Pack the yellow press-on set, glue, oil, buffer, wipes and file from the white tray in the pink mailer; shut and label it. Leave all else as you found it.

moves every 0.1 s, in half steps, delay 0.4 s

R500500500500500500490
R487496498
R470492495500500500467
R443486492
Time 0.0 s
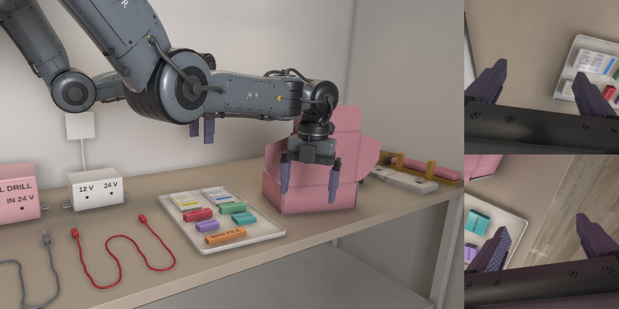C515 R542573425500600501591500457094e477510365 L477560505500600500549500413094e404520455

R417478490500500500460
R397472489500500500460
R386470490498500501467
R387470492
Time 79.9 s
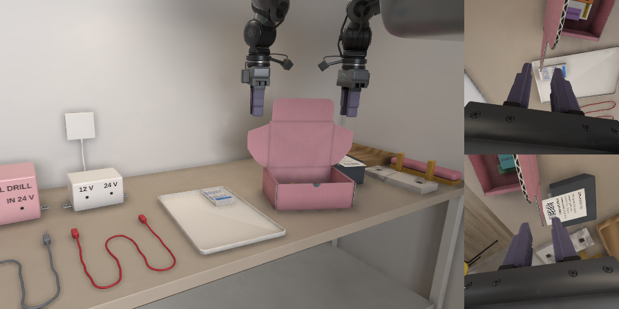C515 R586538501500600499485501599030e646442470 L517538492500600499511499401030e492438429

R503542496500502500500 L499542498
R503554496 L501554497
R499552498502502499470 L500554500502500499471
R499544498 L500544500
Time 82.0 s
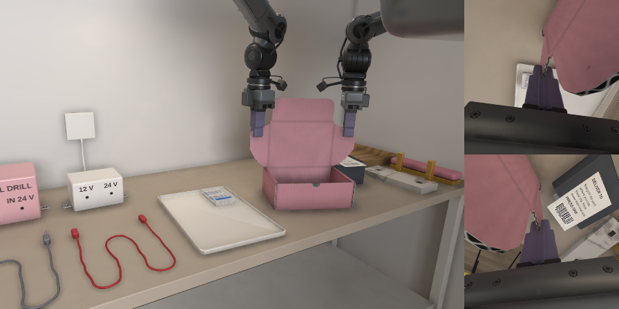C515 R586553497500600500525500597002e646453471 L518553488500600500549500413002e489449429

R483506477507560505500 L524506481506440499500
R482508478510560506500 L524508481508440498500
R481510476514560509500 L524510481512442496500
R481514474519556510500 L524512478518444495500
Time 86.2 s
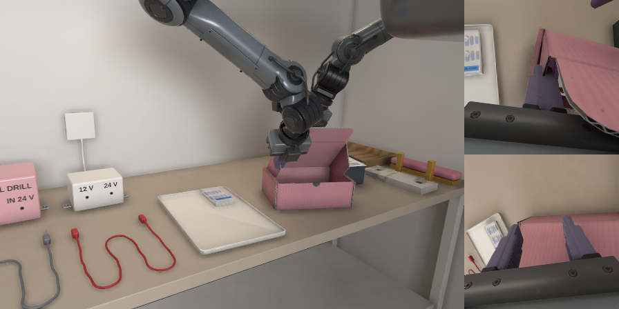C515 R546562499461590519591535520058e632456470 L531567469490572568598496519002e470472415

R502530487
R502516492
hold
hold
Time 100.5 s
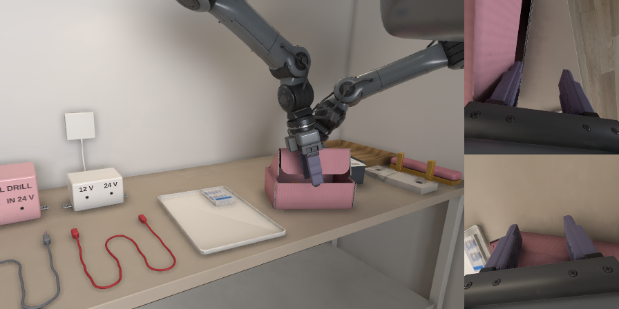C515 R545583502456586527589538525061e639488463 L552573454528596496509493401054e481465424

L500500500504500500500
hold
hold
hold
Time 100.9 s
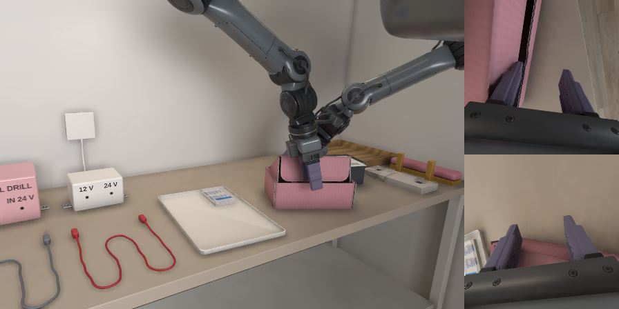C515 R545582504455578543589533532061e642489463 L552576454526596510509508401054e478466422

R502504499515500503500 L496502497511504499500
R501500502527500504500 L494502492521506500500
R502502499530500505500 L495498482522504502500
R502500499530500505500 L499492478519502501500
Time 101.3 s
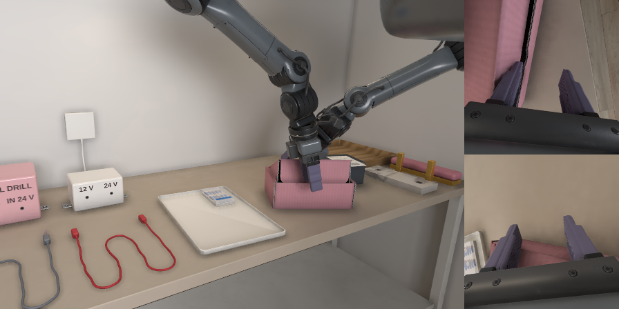C515 R545581504454576545588533533061e642489463 L552576454526596512509510401054e478466421

R502500499527500504500 L501480468516502500500
R502500499525500505500 L502466461514500501500
R502498499524500503500 L502454458512500501500
R503498501524500503500 L503452455509500500500
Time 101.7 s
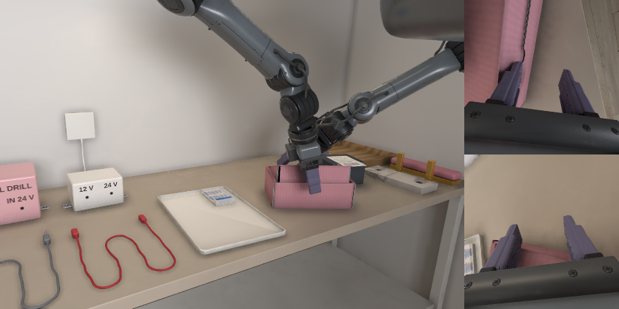C515 R544580504453568556588530538061e643490462 L551576453526594522506521403054e474467419

R501498502523500501500 L503458460507500501500e486476496
R500500500519500501500 L503468467
R500502500 L501482481
R502504499505500502500e497512495 L499494494500500500500
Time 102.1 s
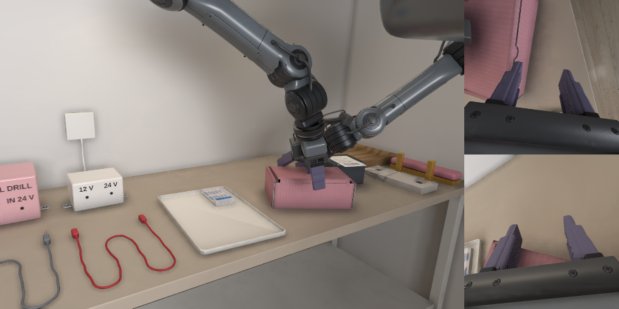C515 R544579505451556567587525543061e641491462 L552569445526591533506532406054e469464416

L500500500
hold
hold
hold
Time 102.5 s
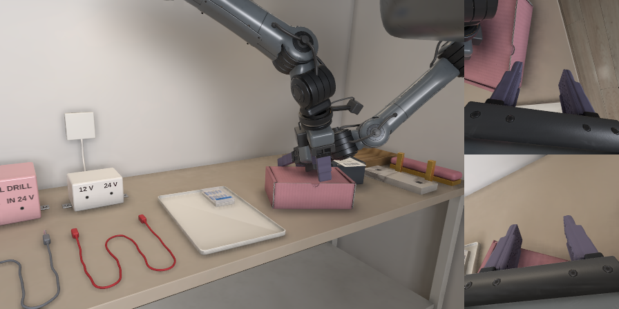C515 R544578505451548573587521545061e638492461 L552561438525590536505535407054e467460415

R502488499496500500500 L495498512497484499494
R501470497489502501497 L487496527494466497483
R504450503484510508500 L484496542492452493500
R512446501475520518500 L477496551491440491473
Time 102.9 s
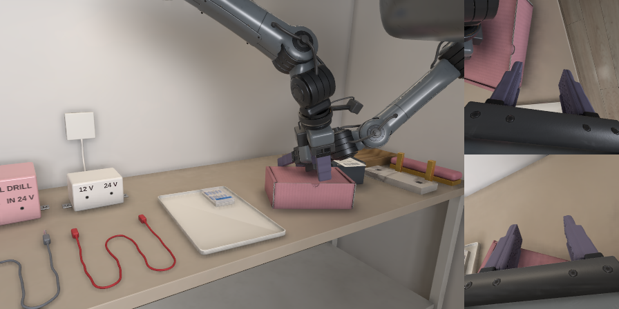C515 R544578505451547573587520545061e639493461 L552561438525590536506536407054e467460414

R530452497471530527500 L477494555490434490500
R547464491471538536488 L478494557492434489488
R568476484473546544500 L477496555493432488500e518504513
R584488480476548549496 L478496557495432487494e516502514
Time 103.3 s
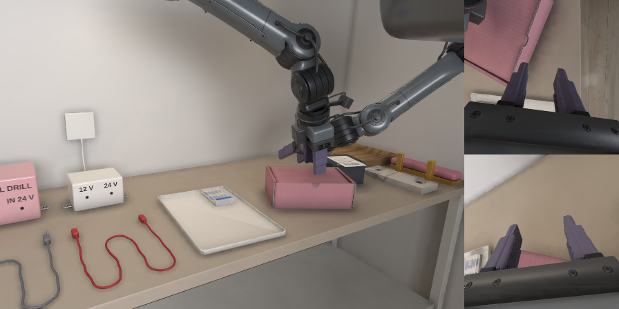C515 R545570504453553570588528538061e644490462 L549561445518591537533530411031e469461416

R597498478480548552500 L479494559497432486500
R604502474485550553500 L479494559497432486495
R608508472491548555500 L481496558499432485500
R608510474496546552500e540522465 L480496556503432485500
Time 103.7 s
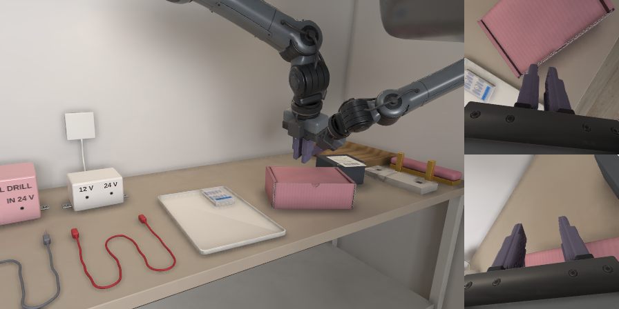C515 R558563502459555572581559502044e659492459 L544559457507592539576520438007e472462418

R600508476502544546500 L481496553504436486500
R586506479504538541497 L483496550505444488500
R565506486504528529497 L487498539505456493500
R544504493505518518497 L492498527504468495500
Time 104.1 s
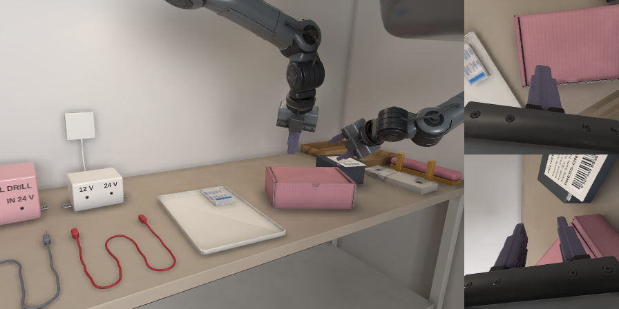C515 R581563496465548580546584469044e675496451 L539558470498592538599509485000e476464421

R520502496505508509497 L494498514501484497500
R505502497501502502497 L497500504500496500500
hold
hold
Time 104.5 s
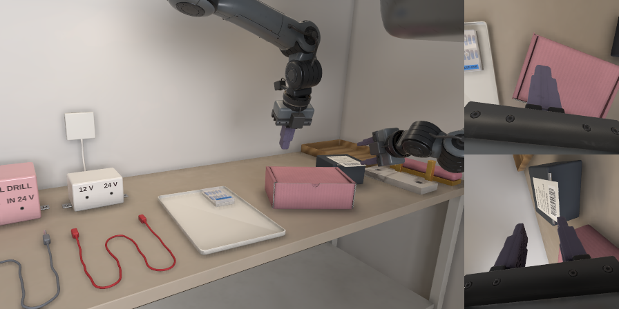C515 R598564492475539589513592463044e680502443 L536557480490592539597501524000e480467423

hold
hold
R498512508
R494524519
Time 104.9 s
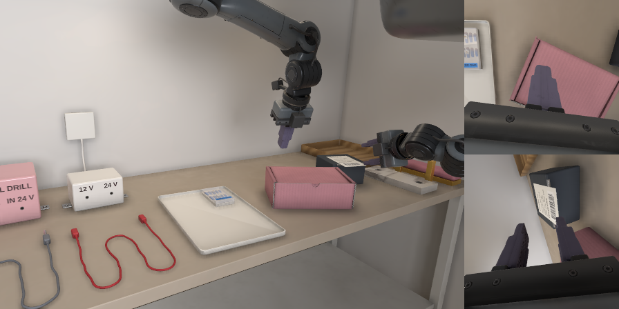C515 R599565492476538589510593464041e680503442 L535557481488591539596500529000e482468423

R491536530
R490542537
R489532540
R489518540500498500500
R490506537
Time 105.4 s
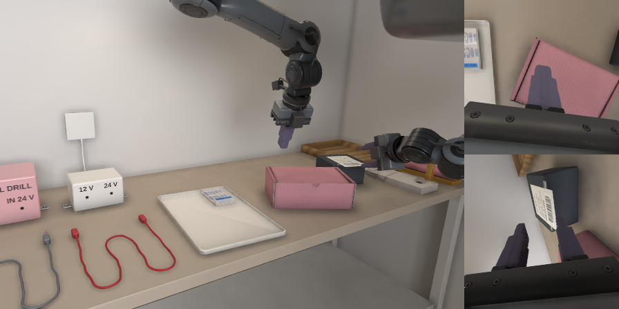C515 R598568495476538589510593464041e679504442 L535557481488591539596500529000e482468423

R493502529500500500460
R496500514
R499500503 L500500500
hold
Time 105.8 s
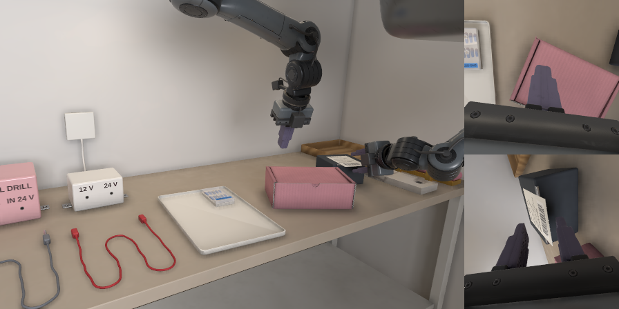C515 R596574504475537589510593464041e676505443 L535557481488591539596500529000e482468423

R500500500
hold
hold
hold
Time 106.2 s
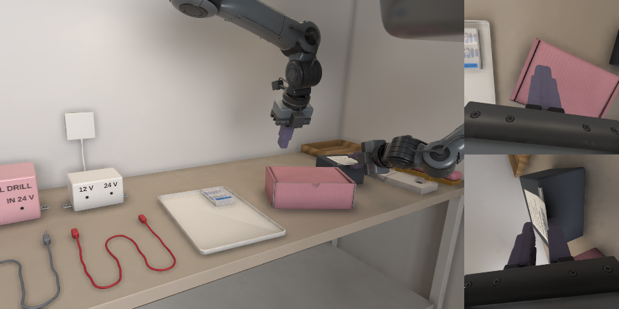C515 R595575506475537589510593464014e675505444 L535557481488591539596500529000e482468423

R501484497
R501466493
R503450485
R504436482500498500500
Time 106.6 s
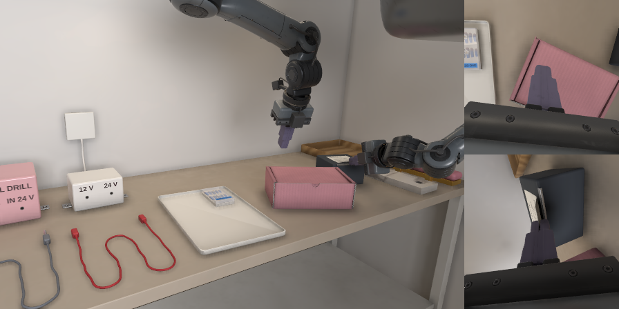C515 R595575506475537589510593464000e675505444 L535557481488591539596500529000e482468423

R500432484500488500500e540456506
R492436484500476500500
R474450485499458498500
R454468477497440499500
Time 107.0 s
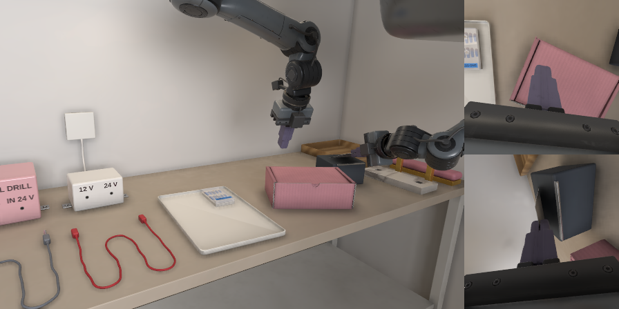C515 R596566504475537589510593464000e678502444 L535557481488591539596500529000e482468423

R439486467497428499500
R427502457496422497500e513450516
R420514452495422496500e486464530
R416520449495422496500e464478539
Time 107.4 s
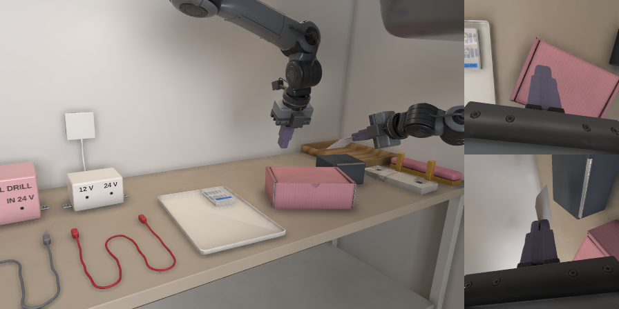C515 R592553500454538580519592467000e689491445 L535557481488591539596500529000e482468423

R419524446497422495500e447488544
R425524449498428496500e432492547
R444518462498446496500
R462512475498464496500
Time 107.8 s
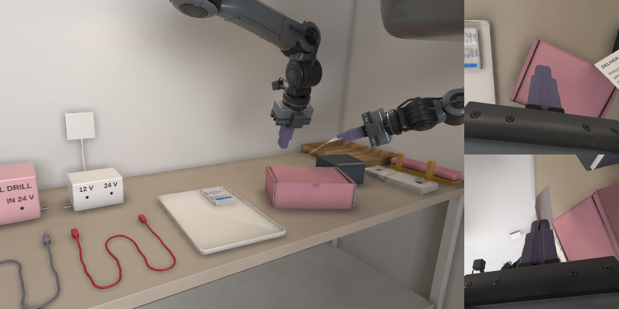C515 R575554491419541542537591482000e692480448 L535557481488591539596500529000e482468423

R484508486499482498500
hold
hold
hold
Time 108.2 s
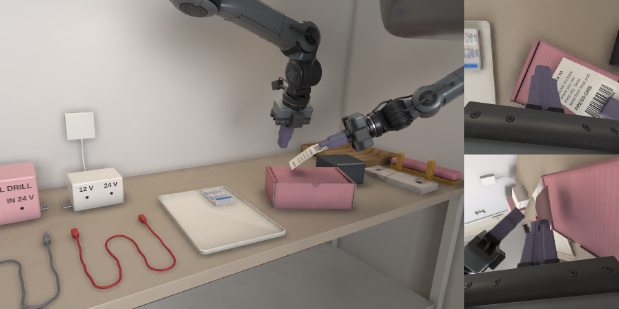C515 R561558481410544501544590500000e679478457 L535557481488591539596500529000e482467423

R498514501500498500500
R501526497
R505530497
R513532500 L503502501
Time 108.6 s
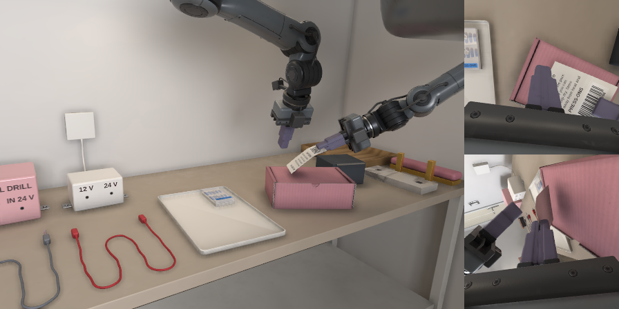C515 R560559480410544496544590502000e676478459 L535557481488591539596500529000e482468423

R513532500 L510514502
R512530501 L518528500
R509528500 L525538500
R507524501 L530544500
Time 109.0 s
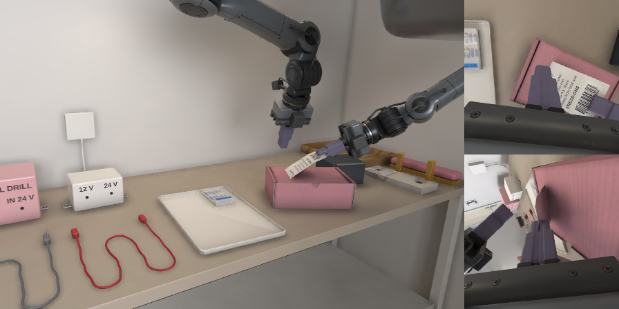C515 R561564479410544495544590502000e675481458 L535557481488591539596500529000e482467423

R507520501 L529544498
R504516500 L524542498502500499500
R503510501 L514536501
R500504500 L507532501
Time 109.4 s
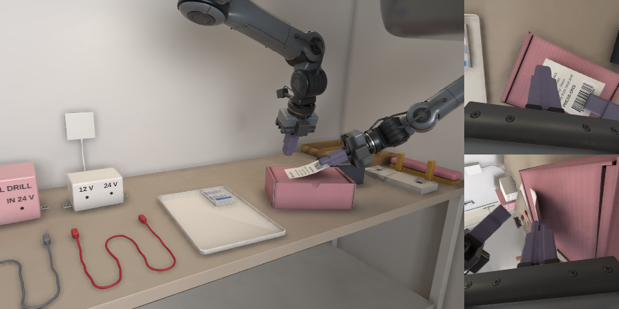C515 R563571479410544495544590502000e674484457 L540564482488591539596500529000e485471425

L503526501
R500498500501500502514 L502522499
R500494500 L502512499
R500490500
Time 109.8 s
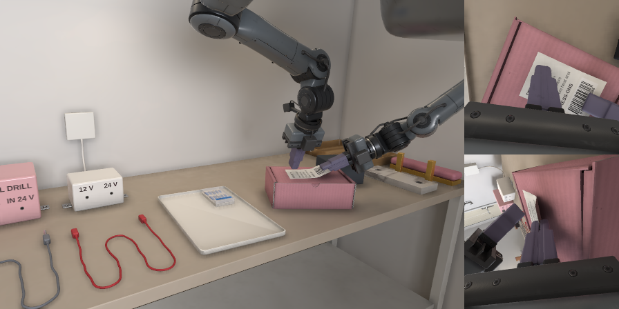C515 R564574480410544495544590502000e673487457 L544573482488591539596500529000e491477426

R500492500
hold
hold
hold
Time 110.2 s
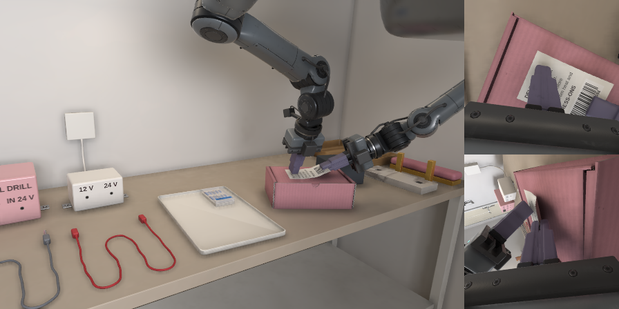C515 R564573480410543495543590503000e673487457 L544576482488591539596500529000e492479425

hold
hold
hold
R502500499
hold
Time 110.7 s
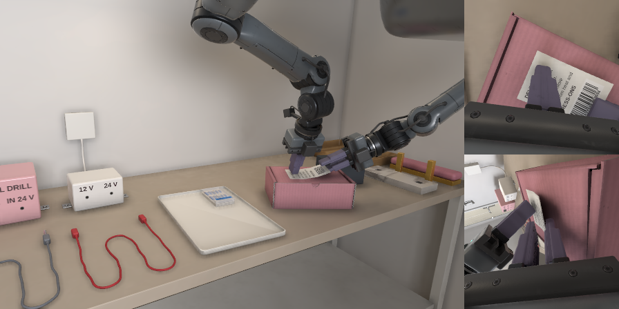C515 R564572480410543495543590503014e674486457 L544576482488591539596500529000e492479425

hold
R513494500
R527488499499500498500
R540482499
R546476501499500498507e536468495 L502504499
R556468502 L503496501e503490505
R562462501500500500513 L509486500
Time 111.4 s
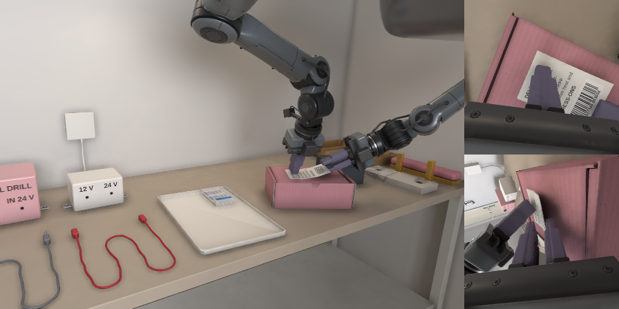C515 R566571480410543496543590502014e675485456 L544576482488591539596500529000e492479425

R564460500 L530482502
R556462502500498500510 L548488501
R542470502 L544502502
R528482501 L525514500
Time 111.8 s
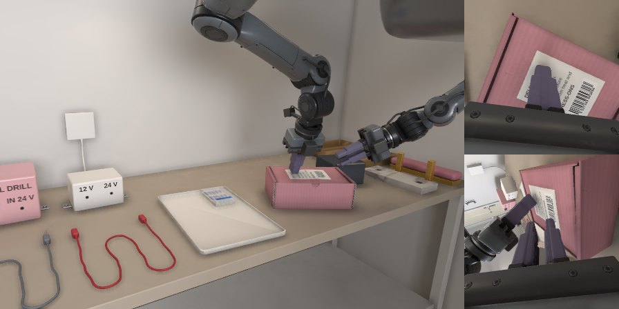C515 R577565480411544496544590502014e683479455 L545575482488591539596500529000e492478426

R512492498 L509518500
L503514501
L498508501
L498504501
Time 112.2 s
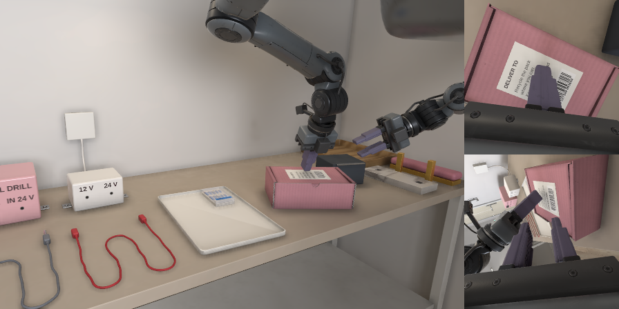C515 R588558481411545495545589503030e693472450 L554574482489591539596500529000e498478428

L500494500
L507482501
L529480503
L549488503
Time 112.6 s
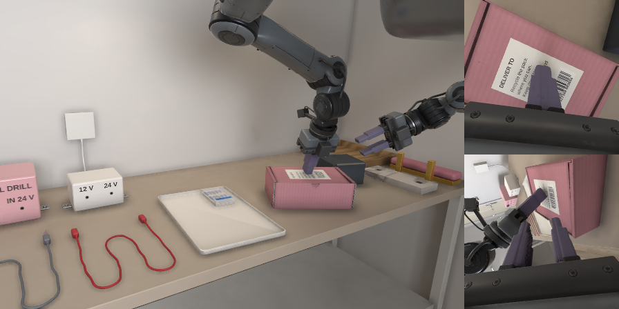C515 R589557480411544495544590502030e695471449 L554576482489591539596500529000e500480428

L544504502
L525516500
L509520500
L502516499
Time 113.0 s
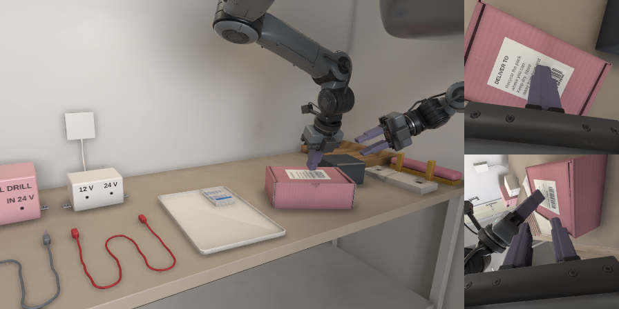C515 R589557480411544495544590502030e695471449 L559573482489591539596499529000e502479429

L500508500
L500506500
hold
hold
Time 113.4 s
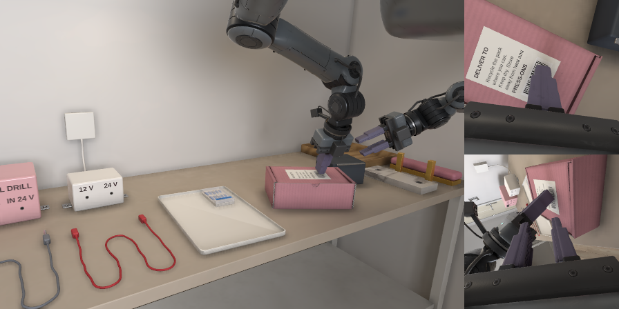C515 R589557480411544495544590502030e695471449 L564576483488591539596500529000e509481430

R507490501500500500517 L497492499
R513478500500500500540 L496474500500500500514
R519466501500500500540 L492450498
R522460502500500500540 L486432491500500500540
R519464501500500500540 L480422488500500500540e467452506
R513474500500500500540 L477420483500500500540e472426511
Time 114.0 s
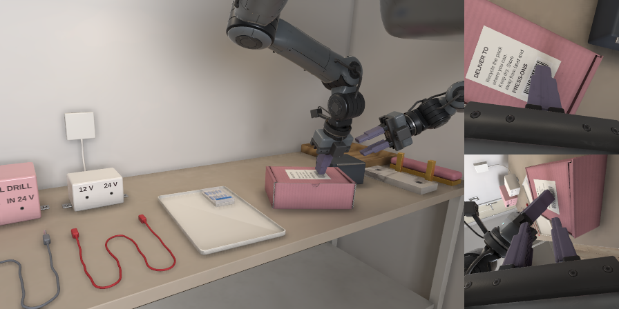C515 R589556481411544495544590502030e695470449 L563575482488591539596500529000e508481430

R504488500500500500527 L476422481498500501540e476414510
L478432480498498501540e481414508
R500500500 L484450486500498500540e491426505
Re499496503 L491468491498500501537e496446502
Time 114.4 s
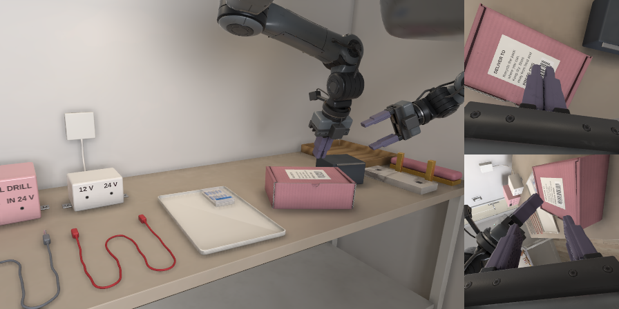C515 R594548481411545495545589502067e701466445 L561561481489591540596499529014e503473431

L495484496e501474502
Le501492502
L499502498500500500500
hold
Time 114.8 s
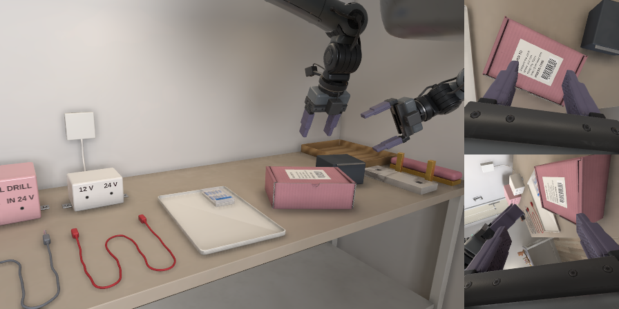C515 R595547481411545495545589503094e702465444 L556547477489591540596499529071e499455432

hold
hold
hold
hold
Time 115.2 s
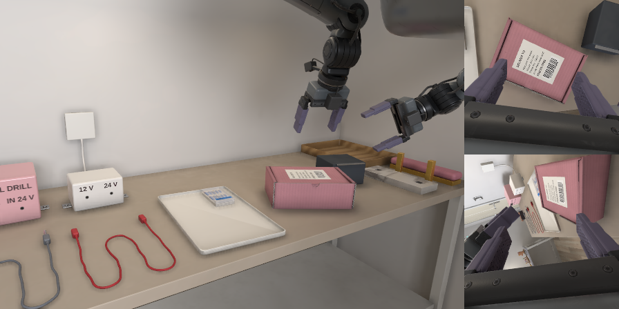C515 R595547481411545495544590503094e701464445 L555544476488591539596500529094e499452432

hold
hold
hold
hold
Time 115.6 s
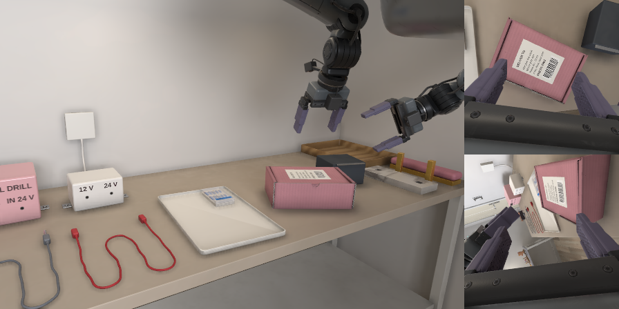C515 R595547481411545495545589503094e701464445 L555545476488591539596500529094e499452432

hold
hold
hold
hold
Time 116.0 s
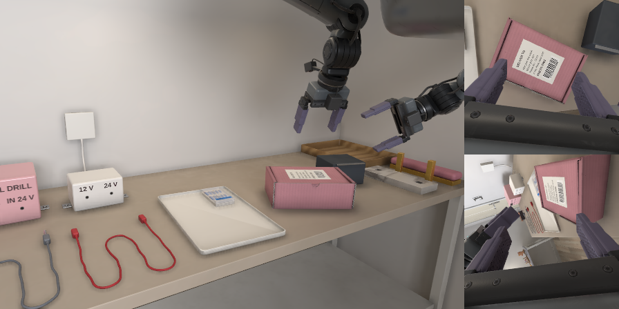C515 R595547481411545495545589503094e701464445 L555545476488591539596500529094e499452432

done
